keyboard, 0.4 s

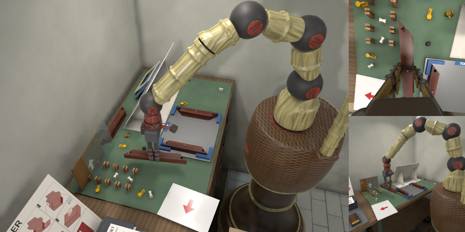R -105 941 758, -2 100 0, 14 0 99, 31. Base. Camera 1035, -2 69 72, 100 3 0

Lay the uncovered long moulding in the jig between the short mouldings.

> d78 r7 w52 q26 x30
